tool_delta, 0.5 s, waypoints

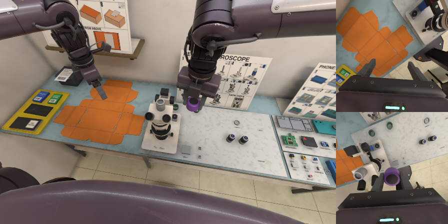R 85 367 290, 0 100 0, 92 0 -39, 43. L -278 408 399, 0 100 0, 57 0 -82, 92. Base. Camera 672, 0 82 57, 100 0 0

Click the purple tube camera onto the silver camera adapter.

R492394472500500475489 L500500500 B500500500
